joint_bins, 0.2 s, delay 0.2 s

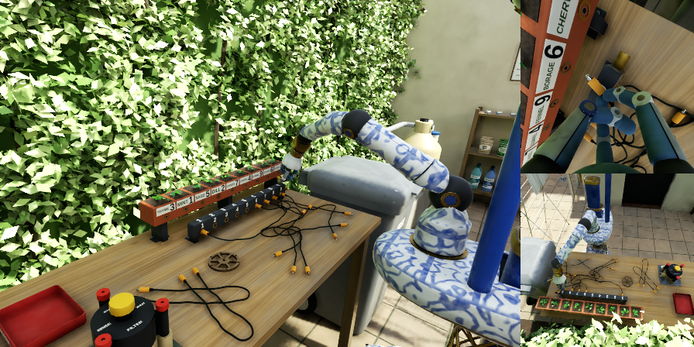R joints -9 56 -42 70 53 46 140, 726 -145 99, 41 -5 -91, -91 4 -41, 13, tips 0 29 102, 3 0 140, -10 -4 142. Torso joints 485. Base. Camera -19 1038 602, 56 -76 -32, -79 -61 4

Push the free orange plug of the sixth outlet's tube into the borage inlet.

128 129 128 127 128 128 128 40 128 128 128 128 128 128 128 128 128 128 128 128 128
